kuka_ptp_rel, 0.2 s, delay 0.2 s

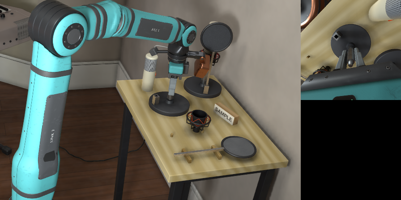R joints -37 2 107 0 70 51, 545 359 66, 0 0 -100, 24 97 0, 23. Camera 50 -1130 944, 23 83 -51, 97 -20 12

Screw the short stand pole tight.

PTP_REL {A1 0.02, A2 0.13, A3 -0.13, A4 0.05, A5 0.25, A6 23.96}
GRIP(0.0)
